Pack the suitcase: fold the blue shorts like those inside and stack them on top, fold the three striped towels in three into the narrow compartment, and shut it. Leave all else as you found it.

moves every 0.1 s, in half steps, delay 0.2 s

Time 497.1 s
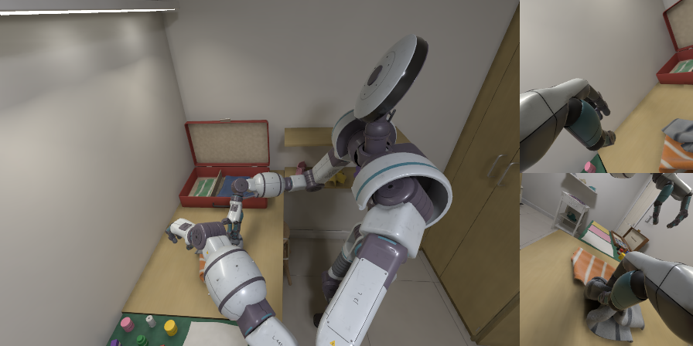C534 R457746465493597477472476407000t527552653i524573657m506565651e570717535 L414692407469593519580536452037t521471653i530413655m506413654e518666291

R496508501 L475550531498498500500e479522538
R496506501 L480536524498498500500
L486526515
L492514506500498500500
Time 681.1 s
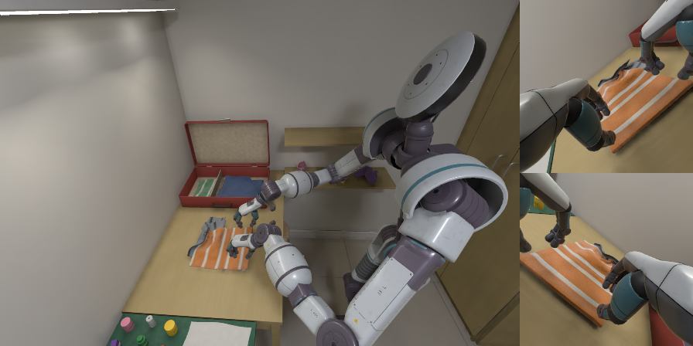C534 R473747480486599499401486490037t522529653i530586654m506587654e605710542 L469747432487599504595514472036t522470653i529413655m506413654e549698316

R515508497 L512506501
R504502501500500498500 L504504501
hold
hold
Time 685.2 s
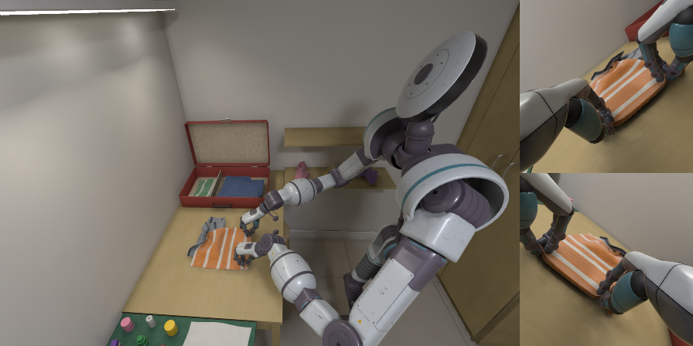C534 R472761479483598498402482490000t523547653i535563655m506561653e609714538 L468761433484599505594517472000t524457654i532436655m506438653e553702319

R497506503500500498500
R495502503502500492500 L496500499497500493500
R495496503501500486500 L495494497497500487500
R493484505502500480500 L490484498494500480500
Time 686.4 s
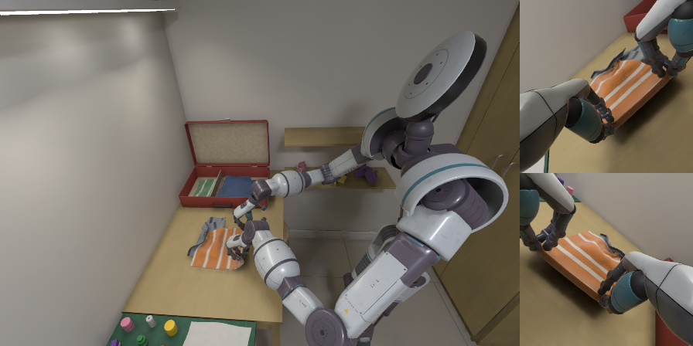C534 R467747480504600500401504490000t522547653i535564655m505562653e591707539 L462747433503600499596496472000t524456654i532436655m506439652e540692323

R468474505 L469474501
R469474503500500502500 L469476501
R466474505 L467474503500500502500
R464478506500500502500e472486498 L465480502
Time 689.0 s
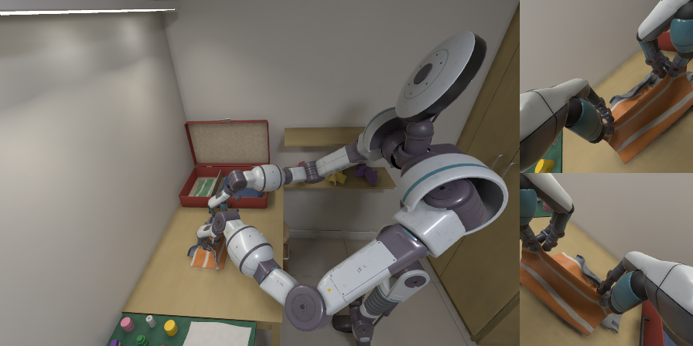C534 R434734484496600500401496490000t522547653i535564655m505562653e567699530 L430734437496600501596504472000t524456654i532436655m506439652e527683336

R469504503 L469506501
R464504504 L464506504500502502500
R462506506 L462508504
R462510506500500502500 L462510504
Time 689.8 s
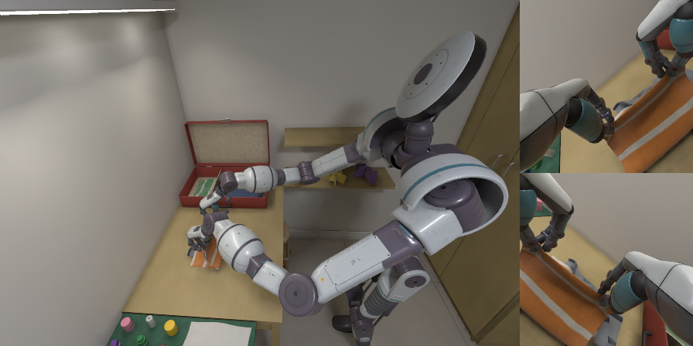C534 R421736486495600499401495490000t522547653i535564655m505562653e558696524 L417736438496600501596505471000t524456654i532436655m506439652e523680345

R466520505500500498500 L467520503
R468524505 L469524503500500498500
R469524503502500498500 L469526503498500498500
R472522504503500497500 L473524502498500498500
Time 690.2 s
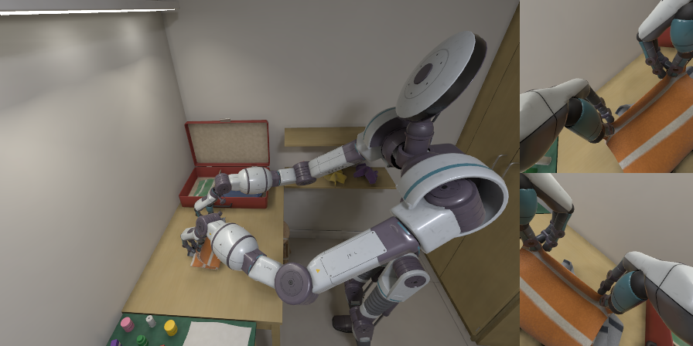C534 R413741487497600499401497490000t522547653i535564655m505562653e551692517 L408741439496600501596504471000t524456654i532436655m506439652e520678354

R479520503501500496500 L479522501498500498500
R485518501 L485518501498500498500
R491512502 L490514500
R496506501
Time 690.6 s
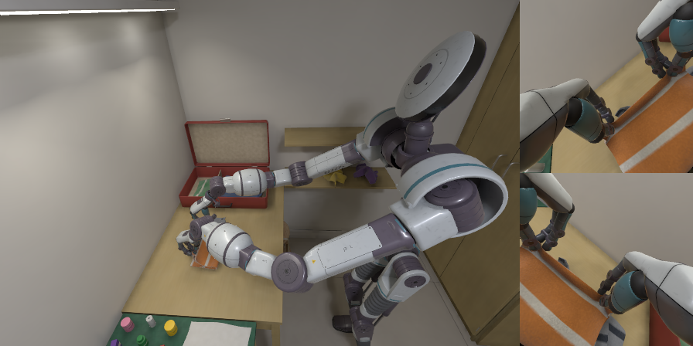C534 R407746487499600500400499490000t522547653i535564655m505562653e545688513 L403746440499600501596501471000t524456654i532436655m506439652e518676362

hold
hold
hold
L498504500
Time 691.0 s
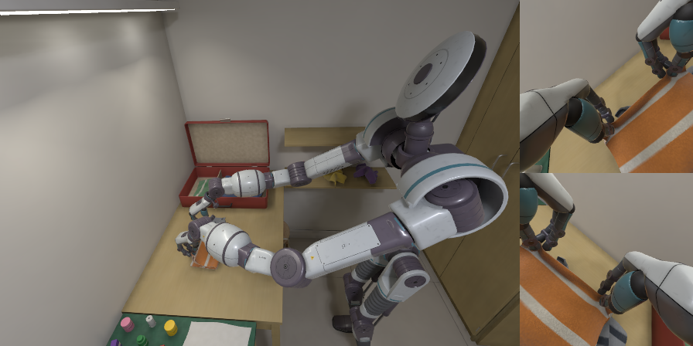C534 R406747487499600500400499490000t522547653i535564655m505562653e545688512 L402747440499600500596501472000t524456654i532436655m506439652e518676363

R500502500500500502500 L498508500500500502500
R500502500499500504500 L500512500501500504500
R500504500501500506500 L502516500503500507500
R500504498500500508500 L500514500503500507500
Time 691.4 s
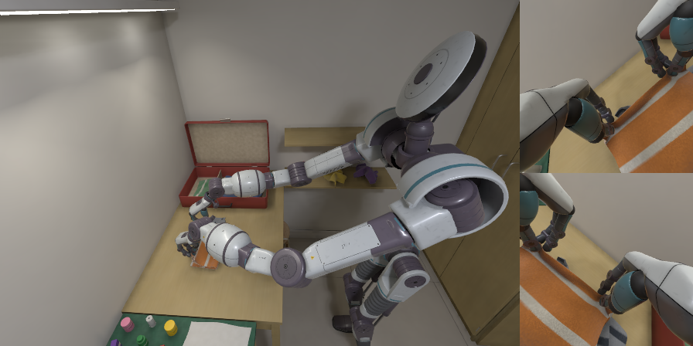C534 R406747487498600500400498490000t522547653i535564655m505562653e546689512 L402748440498600500596502472000t524456654i532436655m506439652e519677363

R500504498 L500514500503500507500
R500502500499500506500 L502512502
L502508502499500504500
L500504502500500502500
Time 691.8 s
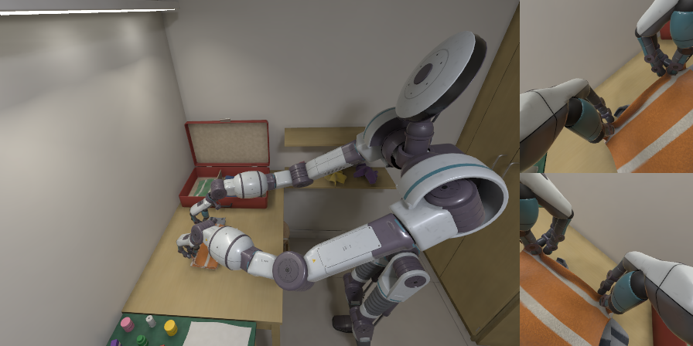C534 R406748487494600499401494490000t522547653i535564655m505562653e548691513 L402751440494600502596507472000t524456654i532436655m506439652e520679362

hold
hold
R500502500
hold
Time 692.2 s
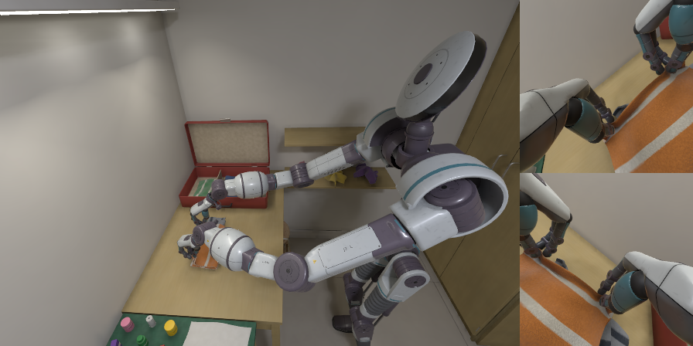C534 R406748487492600499401492491000t522547653i535564655m505562653e548691513 L402752440493600502596508472000t524456654i532436655m506439652e521680362

hold
hold
R500502500
hold
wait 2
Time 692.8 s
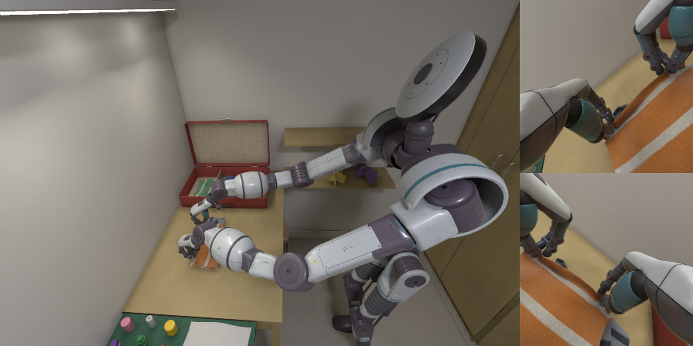C534 R406748487492600499401492491000t522547653i535564655m505562653e548692513 L402752440493600502596508472000t524456654i532436655m506439652e521680362

R498498502501500504500t502527489i494483492m501493497 L498500500501500504500m500505498
R496498501500500510500t501517493i495490495m501500499 L496500501502500511500t500481493i497509496m500498500
R496500499499500512500t500497498i497508499m500513500 L496500501503500513500t498500498i499491499m500487501
R496498501499500514500t500483500i499520501m500518501 L496498501504500511500t498514500i498479500m500481502
R494496501499500514500t501480501i498518500m500523501 L494500501504500511500t499517500m500476501
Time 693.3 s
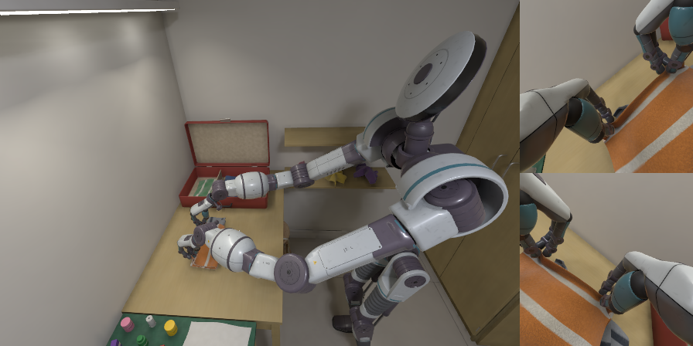C534 R406748487488599499401488491000t521548653i531565655m506563653e550693514 L401752441488599503595513472000t523456653i531435655m506438653e522682360

R494500501499500512500t500482501i499517500m500515501 L492502500505500513500i499483500m500484501
R490502498499498514500t500493500i500507499 L492504500505500513500t500506500i499494500m500492500
R488500499499498514500i500503500 L490500500503500515500i500498500e506510493
R487500501499500514500t500501500 L487500501503500515500
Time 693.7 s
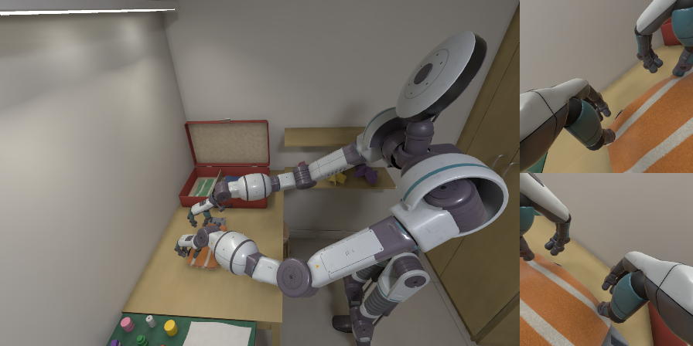C534 R404748487478598498403478491037t521529653i530586655m506587654e553696514 L399752441479598506594522473037t522471653i530414654m506413654e524685359

R485500501497500514500 L485500503505500513500
R484500500497500516500 L483502504505500513500
R481496502499500514500 L481500502503500513500
R483500502500500508500 L481502502502500509500
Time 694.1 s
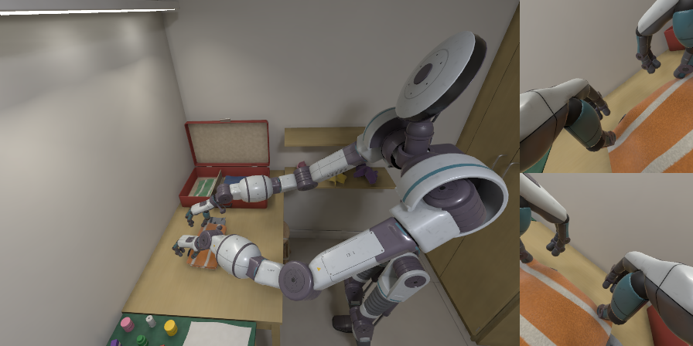C534 R400748487468595496406468491038t521529653i530587655m506587654e554698513 L396752441469595509591532473038t522472653i530413655m506413654e525687359

R479498501 L481500502
R477492501 L479490503
R475482501 L475476503
R477468501 L477462501
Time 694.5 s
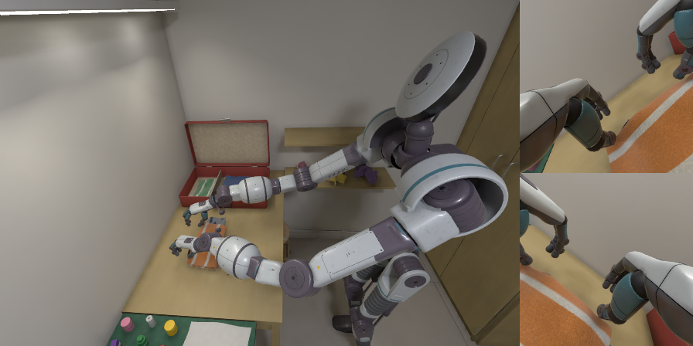C534 R396747487463593496408463491038t521529653i530587655m506587654e551696512 L392751442464593511589537474038t522472653i530413655m506413654e524685363

R481458502 L482452500
R487454501 L487446501
R491456502 L492448500e485476484
R496474501 L496468499
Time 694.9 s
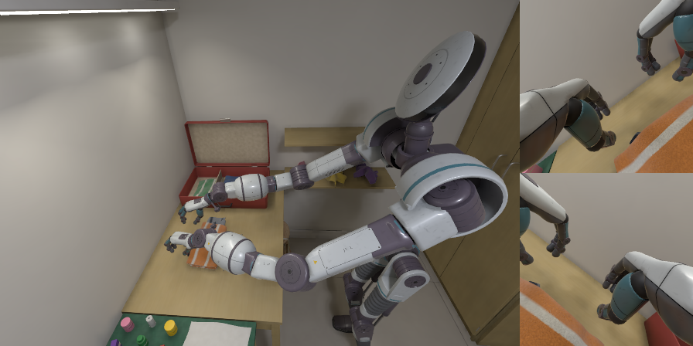C534 R391740488463593496408463491038t521529653i530587655m506587654e547691511 L387742442464593511589537474038t522472653i530413655m506413654e521681363

hold
L500502502
hold
hold
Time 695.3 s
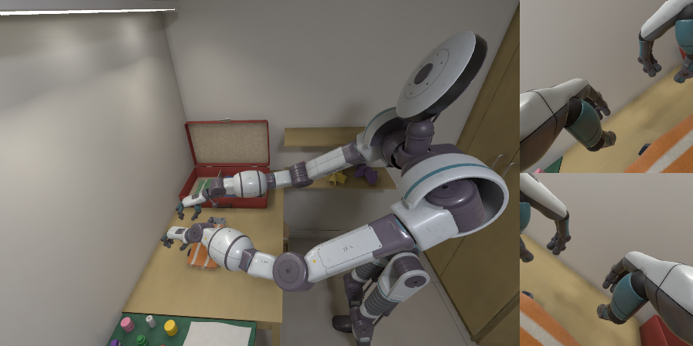C534 R390735488463593496408463491038t521529653i530587655m506587654e547691512 L386737442464593510589537474038t522471653i530413655m506413654e520679361

hold
R514496503500500498500 L513494497498500498500
R527488506501500496500e519508527 L526484494499500496500
R543480508500500492500e528510539 L541474489497500493500
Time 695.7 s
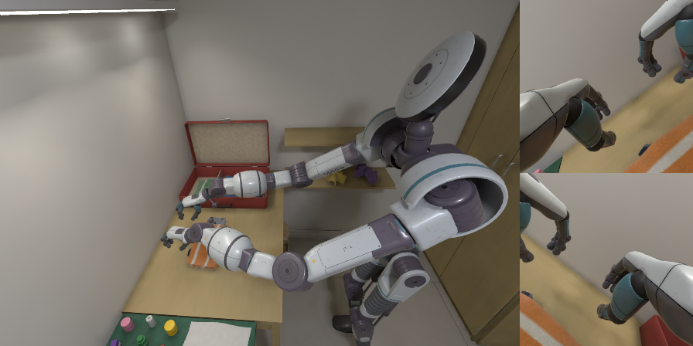C534 R390735488463593496408463491038t521529653i530587655m506587654e547690512 L386737442464593511589537474038t522471653i530413655m506413654e520678361

R557478509500500490500e534512542 L554470486498500489500
R568480509501500488500 L565472486497500487500
R572482510501500488500 L569476487497500487500
R576492509501500488500 L576490492496500489500
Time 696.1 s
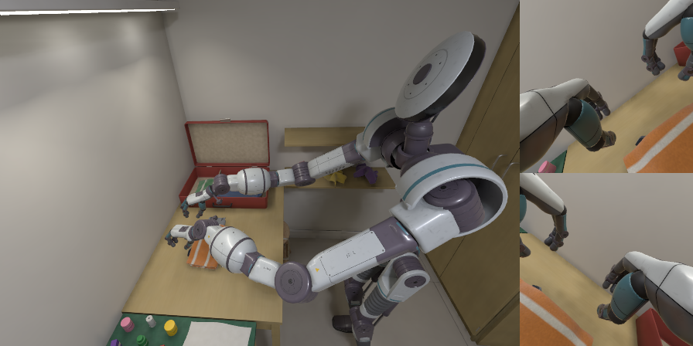C534 R401731490469595497406468491038t521529653i530587655m506587654e555694522 L396731440470595509591532473038t522471653i530413655m506413654e522680348

R579502505500500490500 L577500493498500491500e519512453
R577502503500500492500m500499500 L577500495498500491500
R577498503500500492500 L577498497498500491500
R580502501500500492500 L580500501498502491500
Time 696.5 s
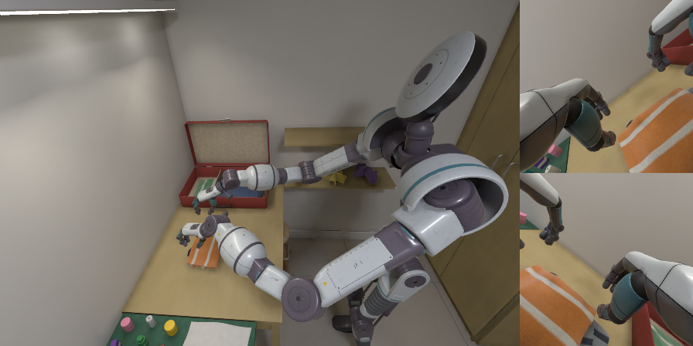C534 R418729491475597498404475491038t521529653i530587655m506587654e567698530 L413729438476597507593525473038t522471653i530413655m506413654e527683338

R578502501499500494500 L577502503497502493500
R570502499499498494500 L570502506497500493500e516510475
R560500497499498494500 L560502505
R544502497501500494500 L544502504499500496500
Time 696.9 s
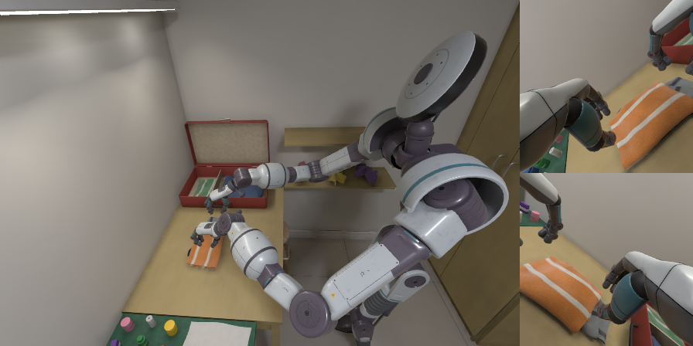C534 R435729492479598498403479491037t521529653i530587655m506587654e578702537 L430729438480598506594521472038t522471653i530413655m506413654e532686331

R529502498 L532502503499500496500
R515502499
L504502501
hold
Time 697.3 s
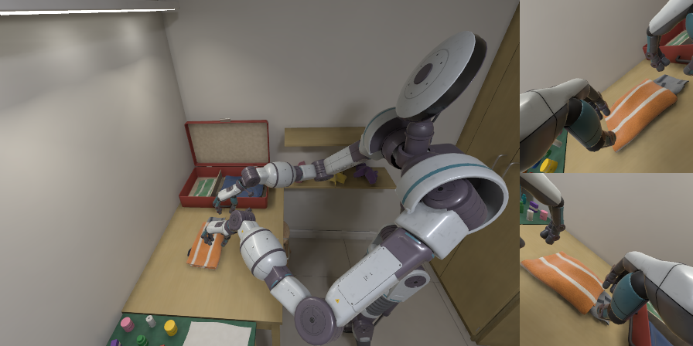C534 R444729491481598499402481491037t521529653i530587655m506587654e583702540 L439729439482598505594519472038t522471653i530413655m506413654e533688329

hold
hold
hold
R500498500
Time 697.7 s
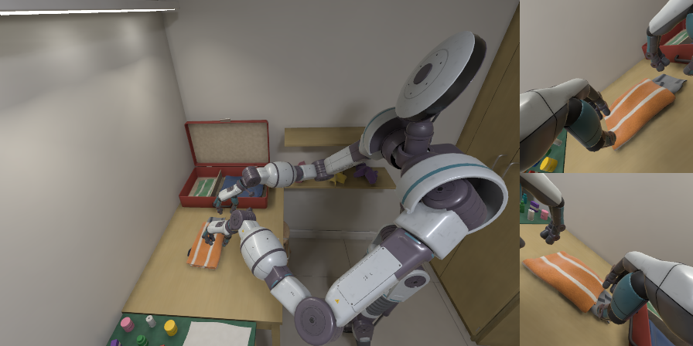C534 R444729491482598499402482491037t521529653i530587655m506587654e583702540 L439729439483598505594518472038t522471653i530413655m506413654e533688329

hold
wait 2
R495508497500502500500t500496500i500503500m500504500 L494508507502502498500t500503500i500496500m500496500
R487516495500504500500t500493500i500507500m500508500 L489516512507504497500t500507500i500493500m500493500
R479526493500508502500t500490500i500510500m500510500 L482528518511506498500t500510500i500490500m500490500
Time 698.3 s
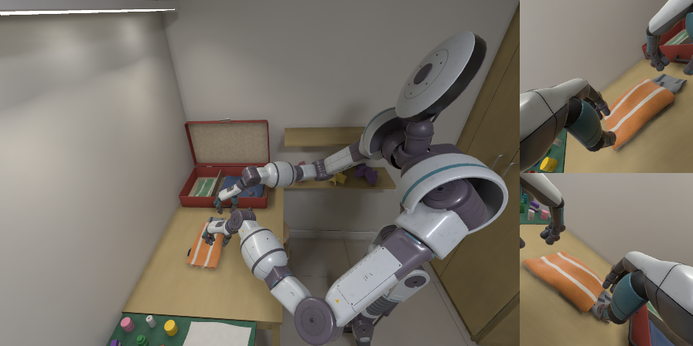C534 R444729491482598499402482491037t521529653i530587655m506587654e583703539 L439729439483598505594518472038t522471653i530413655m506413654e533688330

R473530492499510504500t500489500i500511500m500511500 L474532523513506499500t500511500i500489500m500489500
R470538487499510504500t500488500i500511500m500511500 L471538528515506497500t500512500i500489500m500489500
R468538489501512504500t500488500i500511500m500511500 L471538528515508497500t500512500i500489500m500489500
R470536489501512504500i500508500m500508500 L473536527515508497500i500492500m500492500e496502520
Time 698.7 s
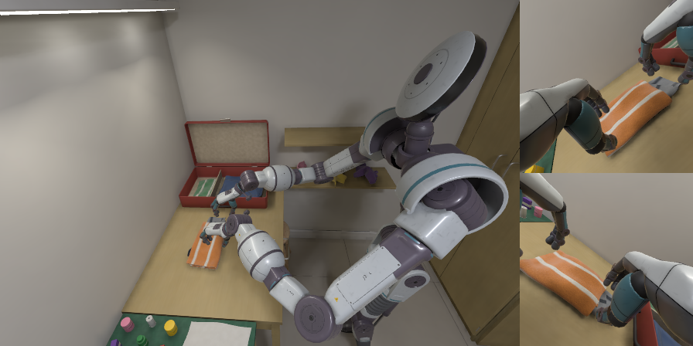C534 R439735490481598499402481497060t521518653i530599655m505599655e580706533 L435736444485598514594518470061t522482653i530401655m506401654e533690334

R474530490501510504500 L476530523513506499500e494500517
R481522494501506504500 L482522516510504500500
R489518495501504504500 L489518512508504500500
R494508499 L494508507
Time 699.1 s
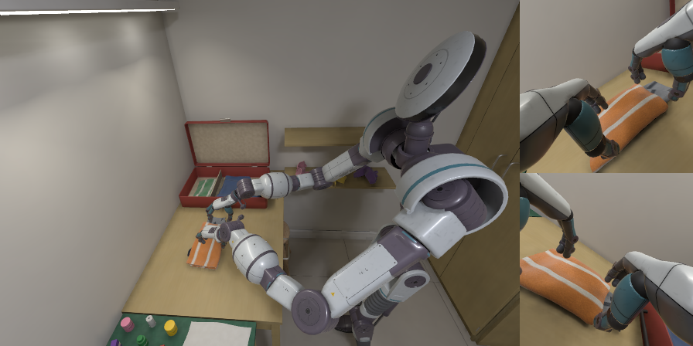C534 R432742487478598501402478504080t521508653i530608655m505608655e577709525 L429743450488597523592519466080t521492653i530392655m506392654e532691338

hold
hold
hold
hold
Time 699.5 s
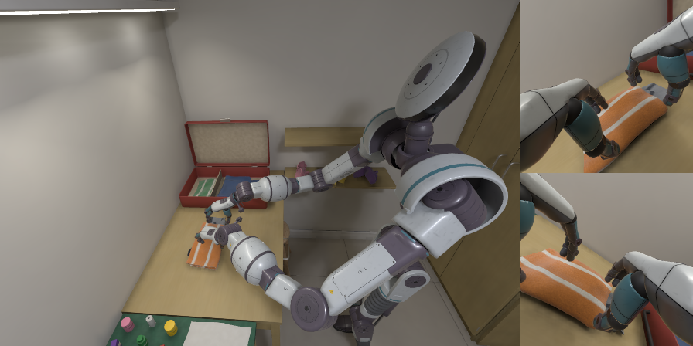C534 R431744487477597501403477506080t521508653i530608655m505608655e577710524 L428744451489596526592520466080t521492653i530392655m506392654e532691339

hold
R500500498 L500500498
R501500496 L503500497 B501500499
R504500493 L504500493 B502500498
R505500489e499498504 L505500489500498500500 B504500496
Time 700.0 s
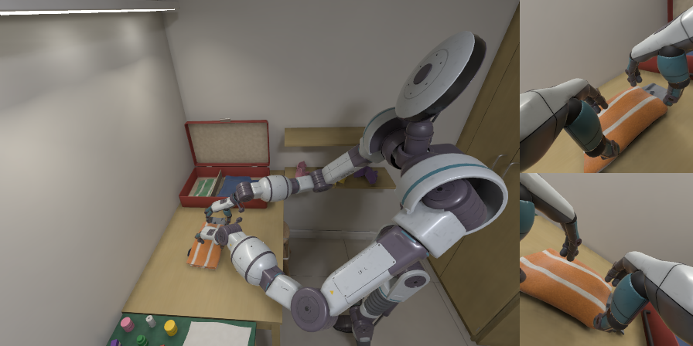C534 R431744487477597501403477506080t521508653i530608655m505608655e577710524 L429745451489596526592520466080t521492653i530392655m506392654e532691339

R503502484500498500500e500498502 L505502485 B505500495
R503502484 L508502483500498500500 B506499494
R507502479500496498500 L509500477500496500500 B507499493
R510500476 L514500474 B508500492
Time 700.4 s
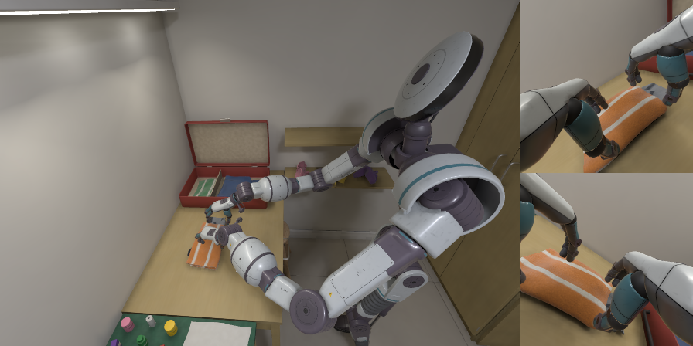C534 R431744487477597502403477506080t521508653i530608655m505608655e577710525 L428745451489596526592520466080t521492653i530392655m506392654e531692337

R508500473500496500500 L514500472500496500500 B509500491
R509500469500496500500 L515500469500496500500 B510499490
R511500468500496500500 L516502467500496498500 B511499489
R512502466500494500500 L518502465500496498500 B512499488
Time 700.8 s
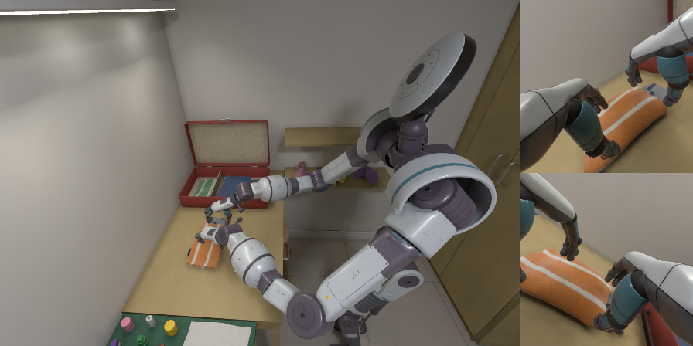C534 R431744487477597502403477506080t521508653i530608655m505608655e576711525 L429744451488596526592521466080t521492653i530392655m506392654e529693335

R513504462498494500500 L519502461498494500500 B512499487
R514500458498494500500 L519500459500494500500 B513499487
R516500456500494500500 L522500456500494500500e520500457 B514499486
R514500454500494500500 L523500454500494500500 B515499485
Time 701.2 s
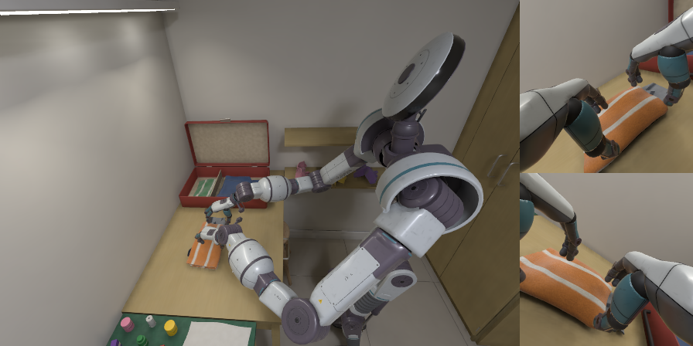C534 R431744487477597501403477505080t521508653i530608655m505608655e576713526 L428745451489596527592520466080t521492653i530392655m506392654e524695332

R515502452500494500500 L523502454500494500500 B515499484
R515500452500494500500 L525502452500494498500 B516499484
R517502453500494498500 L524500450500494500500 B516499484
R517500451500494500500 L525500450498494500500 B517499484
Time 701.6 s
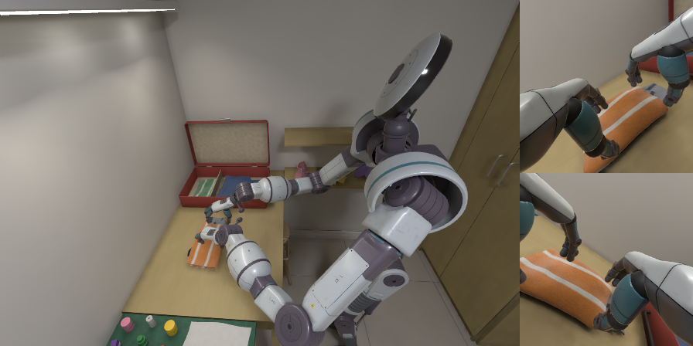C534 R431744487477597501403477506080t521508653i530608655m505608655e576715527 L428745451489596527592520466080t521492653i530392655m506392654e518695328

R518502449500494500500 L525502450498494498500 B517499483
R518500449500492500500e502504492 L526500448500494500500 B517499483
R515500450500492500500 L526500448500494500500 B517499483
R517502451500494498500 L526502448500494500500e523492452 B517499483
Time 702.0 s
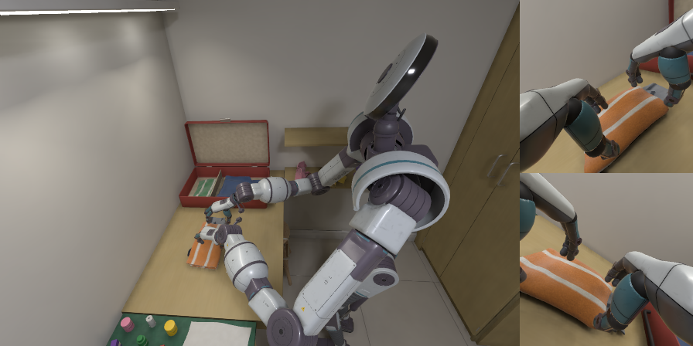C534 R431744487477597501403477506080t521508653i530608655m505608655e575717527 L428744451489596526592520466080t521492653i530392655m506392654e514695326

R518500449500494498500 L526502448500492500500e523490454 B516499483
R517500451500492500500 L525502450500492498500e526492457 B516498483
R517498451500492500500 L525498452500494498500 B516498483
R519504453498494500500 L527502453498494500500 B516499484
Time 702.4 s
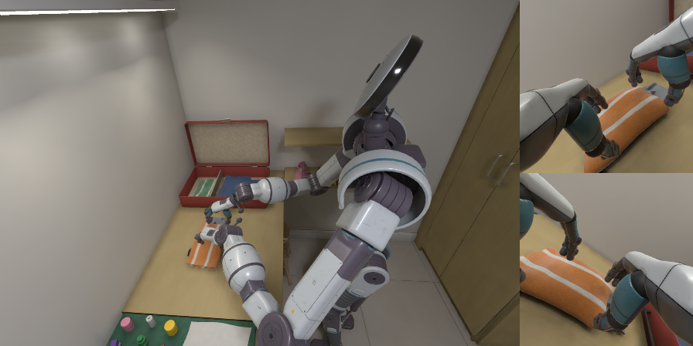C534 R431744487477597502403477506080t521508653i530608655m505608655e574718528 L428745451488596527592521466080t521492653i530392655m506392654e508694322

R516504454498494500500 L525502452498494500500 B516499485
R514498454500494500500 L521500453500494500500 B515499485
R514498456500494500500 L520500455500494500500 B514499485
R515502458500494500500 L524502458500496500500 B514499486
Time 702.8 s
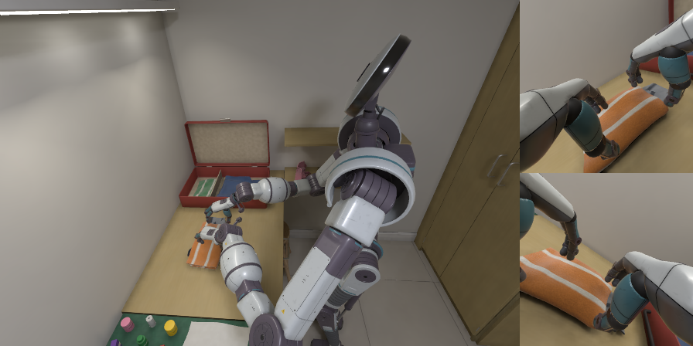C534 R431744487477597501403477506080t521508653i530608655m505608655e574720529 L428744451489596526592520466080t521492653i530392655m506392654e502693320

R513500462 L521498462500496500500 B513499487
R510500463500496500500 L518500465498496500500 B512499488
R512500466500494498500 L516502465498494500500 B511500489
R511500470 L515500469e510484472 B510500489
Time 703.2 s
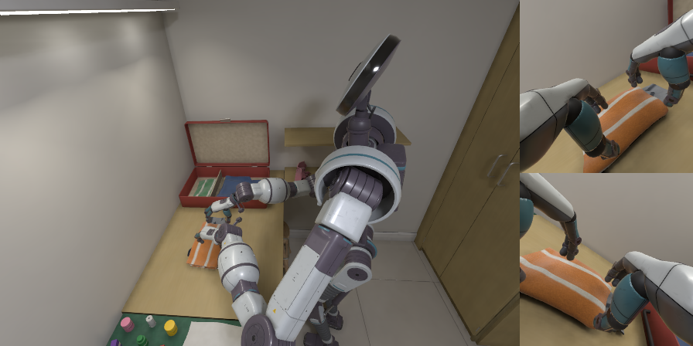C534 R431744487477597501403477506080t521508653i530608655m505608655e573722529 L428745451489596526592520466080t521492653i530392655m506392654e495690318

R509500471500496500500 L515500471500496498500 B509499490
R510500474 L513500476 B509499492
R509498479500498500500 L511498480500498500500 B508500493
R506500483500498500500 L508500481500498500500 B506500494
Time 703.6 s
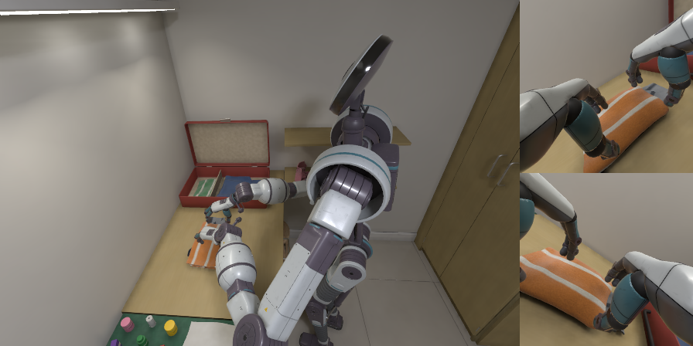C534 R431744487477597502403477506080t521508653i530608655m505608655e572723529 L428745452489596527592520466080t521492653i530392655m506392654e491687317

R504502482500496500500 L508502483500498500500 B505500495
R505500487e499498504 L507500487500498500500 B504500496
R504500493 L506500491 B503500497
hold
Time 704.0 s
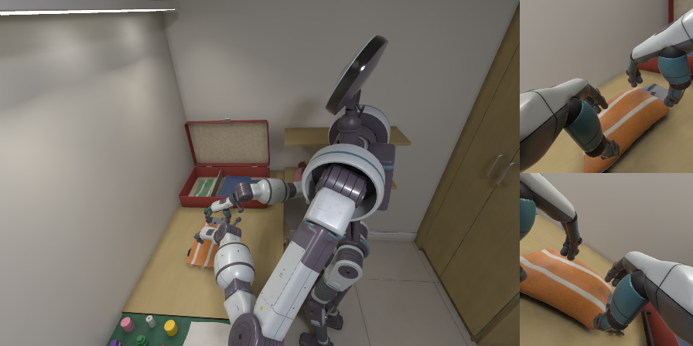C534 R430744487477597501403477506080t521508653i530608655m505608655e572724530 L427745451489596527592520466080t521492653i530392655m506392654e488686316

R500500498
hold
hold
hold
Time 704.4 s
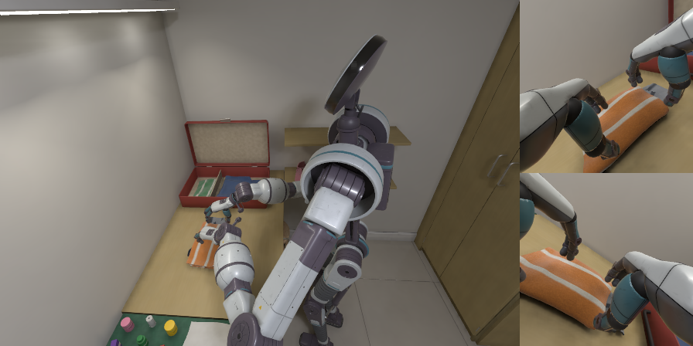C534 R430744487477597501403477506080t521508653i530608655m505608655e572724530 L428745451489596526592520466080t521492653i530392655m506392654e488685316

hold
R500498500e502506490
R498496500e506518462
R498496500e512526437
Re514528427
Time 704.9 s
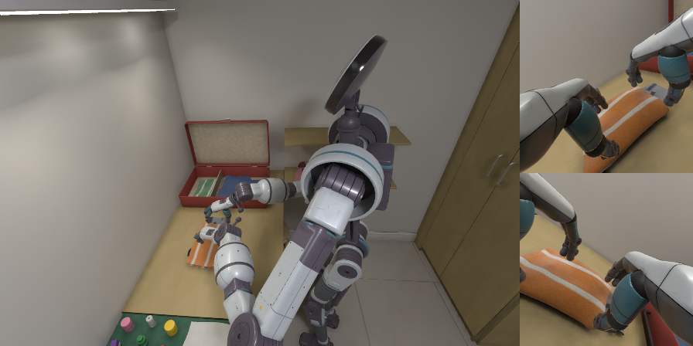C534 R430744488477597501403477506080t521508653i530608655m505608655e572725526 L427745452489596526592520466080t521492653i530392655m506392654e488685316

Re513526425
Re511524423
Re508518426
R500500500
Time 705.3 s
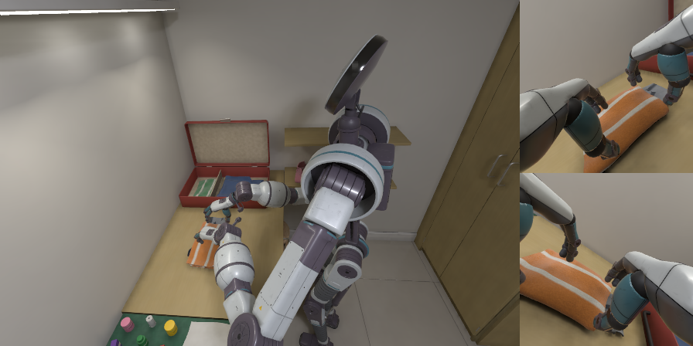C534 R430744487477597501403477506080t521508653i530608655m505608655e574730515 L428745451489596526592520466080t521492653i530392655m506392654e488685316

hold
hold
hold
hold
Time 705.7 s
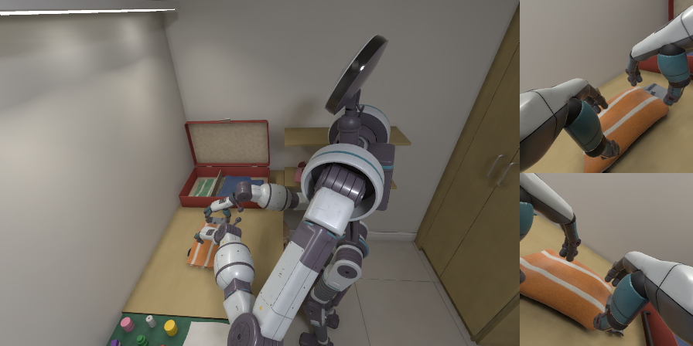C534 R430743487477597501403477506080t521508653i530608655m505608655e575732505 L428745451489596527592520466080t521492653i530392655m506392654e488685316

R502508498 L500506500
R504518499e506500518 L500512500
R504528499e508496539 L502522498
R504532501e508490549 L502530498
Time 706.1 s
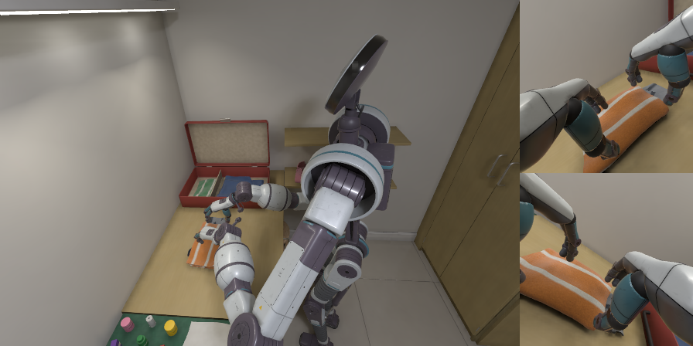C534 R431745487477597501403477506080t521508653i530608655m505608655e576732507 L428746452489596526592520466080t521492653i530392655m506392654e488686317

R504536501e506488548 L502534500
R504542499e506488548 L502540498
R502542498e503488544 L502540498
R498532500e501492525 L500530500
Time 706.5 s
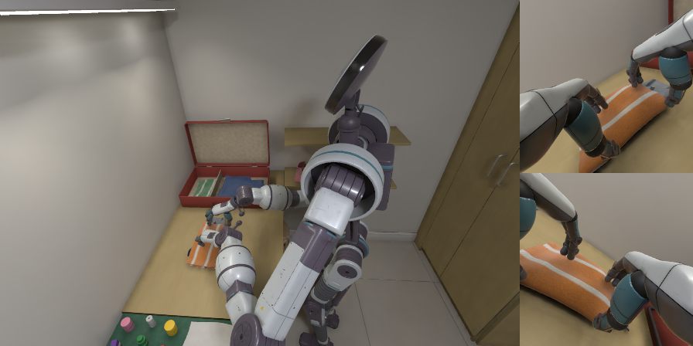C534 R431751487477597502403477506080t521508653i530608655m505608654e577730514 L428751451489596526592520466080t521492653i530392655m506392654e490688317

R500524500e503498507 L500522500
R502522500e504502499 L502518500
R502510500e502502498 L500508500
Re500500498
